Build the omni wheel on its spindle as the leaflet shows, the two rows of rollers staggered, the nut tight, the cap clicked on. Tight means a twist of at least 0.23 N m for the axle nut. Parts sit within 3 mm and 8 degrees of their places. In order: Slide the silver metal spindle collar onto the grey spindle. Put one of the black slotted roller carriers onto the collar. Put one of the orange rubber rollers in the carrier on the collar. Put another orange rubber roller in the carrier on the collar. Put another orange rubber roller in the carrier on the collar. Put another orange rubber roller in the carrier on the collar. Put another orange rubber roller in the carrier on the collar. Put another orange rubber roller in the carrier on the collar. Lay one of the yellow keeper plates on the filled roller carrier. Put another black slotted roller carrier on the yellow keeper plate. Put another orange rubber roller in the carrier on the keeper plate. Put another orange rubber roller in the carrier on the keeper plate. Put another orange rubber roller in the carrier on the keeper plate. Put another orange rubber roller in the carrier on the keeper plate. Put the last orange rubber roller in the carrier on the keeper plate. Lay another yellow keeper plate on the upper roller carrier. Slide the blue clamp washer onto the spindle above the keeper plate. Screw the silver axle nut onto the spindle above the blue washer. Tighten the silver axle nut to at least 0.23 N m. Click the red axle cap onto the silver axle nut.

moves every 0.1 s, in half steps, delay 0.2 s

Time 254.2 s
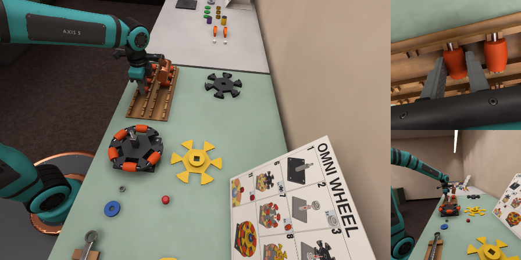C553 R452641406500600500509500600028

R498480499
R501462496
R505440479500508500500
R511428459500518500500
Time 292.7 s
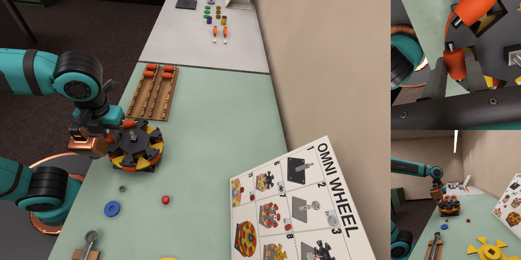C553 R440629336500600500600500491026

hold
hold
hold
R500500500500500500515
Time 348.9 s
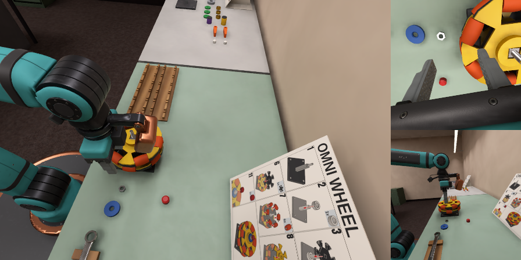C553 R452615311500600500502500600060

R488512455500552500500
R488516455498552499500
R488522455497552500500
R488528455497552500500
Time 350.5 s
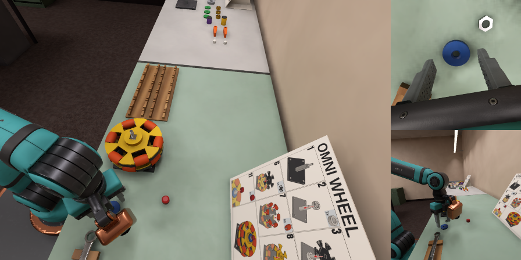C553 R447640289500600500577500563060

hold
R500510500
R500520500
R500528500
R500528500
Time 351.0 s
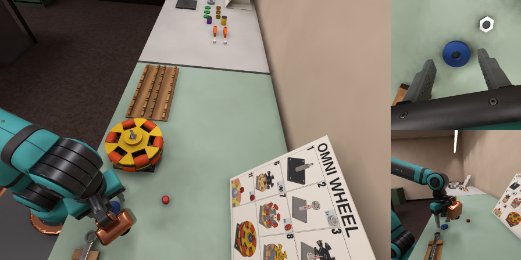C553 R447641289500600500577500563060

R499520502
hold
hold
hold
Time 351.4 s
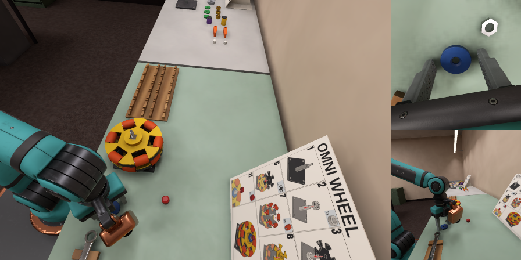C553 R448645289500600500577500563060

R498498499500500500460
R498498499500500500460
R498498499500500500460
R497498500500500500490
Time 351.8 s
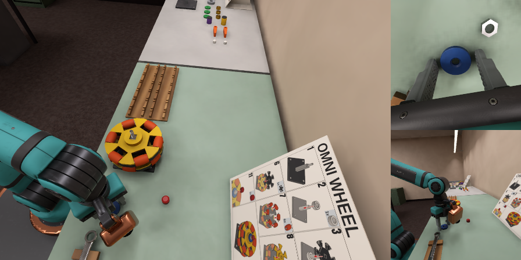C553 R448645289500600500577500563043

R497496500500500500490
R497484500500500500490
R499466502
R501438506
R502414514500496500500
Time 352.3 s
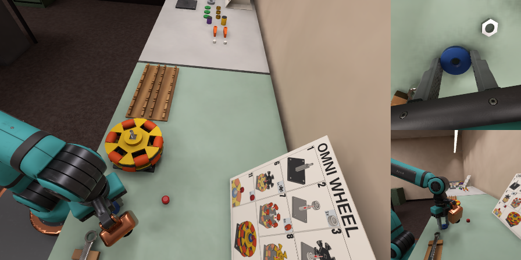C553 R447644289500600500577500563040

R506396533500490500500
R509390553500482500500
R515396576500474500500
R520410597500468500500
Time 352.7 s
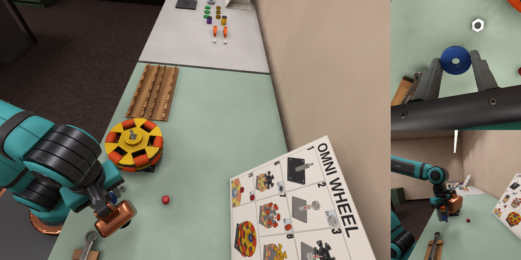C553 R448631292500600500576500566040

R524428612502464501500
R526440620502460501500
R528446624503458500500
R527452626503458500500
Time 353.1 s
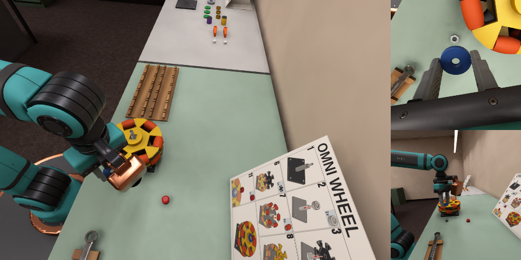C553 R452617307500600499563501578040

R525458618503462500500
R521468603502466501500
R514488574502476501500
R508506547502484501500
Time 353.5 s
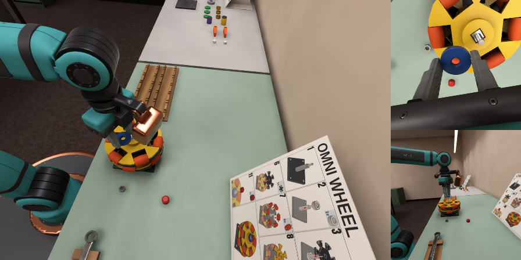C553 R456610326500600499544501590040

R504514522
hold
hold
hold
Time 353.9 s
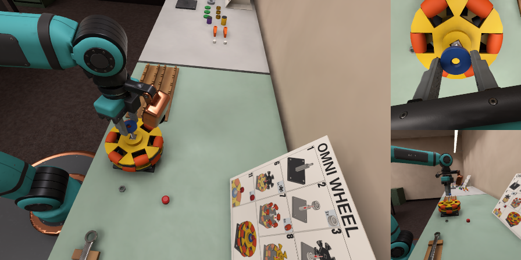C553 R458610334500600499536501593040

R497498500
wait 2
R498508499
R498520499
R497526500
R499528502501500498500
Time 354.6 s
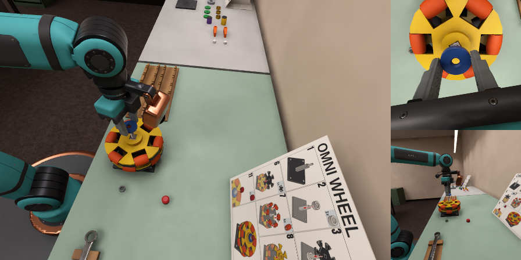C553 R458611334500600500536501593040

R497532500
R497536500
R498536499
R498532499
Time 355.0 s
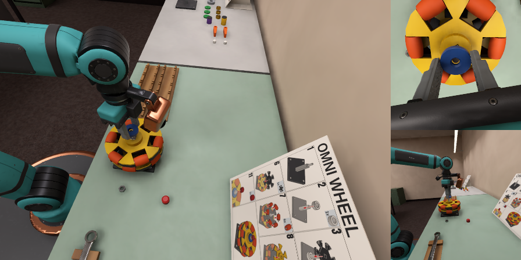C553 R458615334500600500536500593040

hold
hold
hold
R497500500
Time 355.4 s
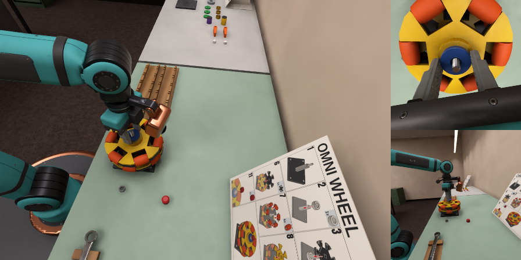C553 R458621334500600500536500593040

hold
hold
R499498502500500500514
hold
hold
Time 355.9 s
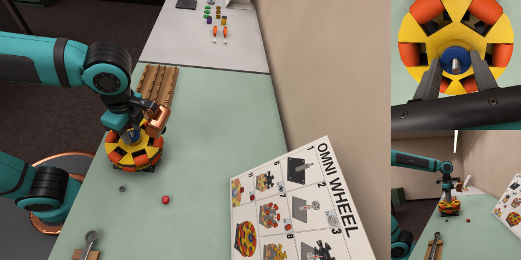C553 R458621334500600500536500593041

R498498499
R498488499
R498474499
R496456495500508500500
R495446487500522500500
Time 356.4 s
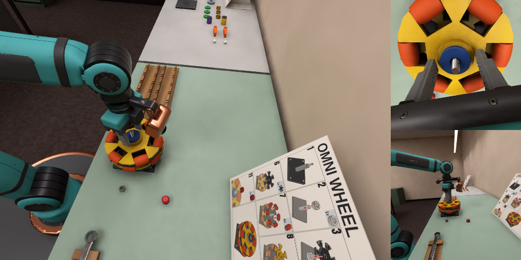C553 R458621334500600500536500593054

R493446478500534500500
R492456473500542500500
R492470470500548500500
R492480470500550500500
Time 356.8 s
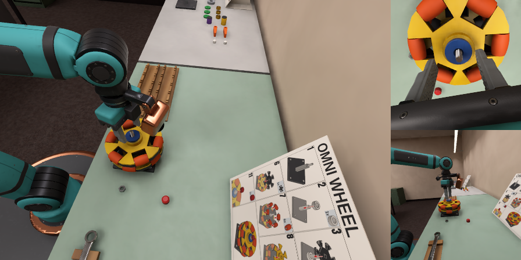C553 R458614333500600500544500590054

R492488470500550500480
R492492470500550500500
R490494469499550502500
R490496469499550502500
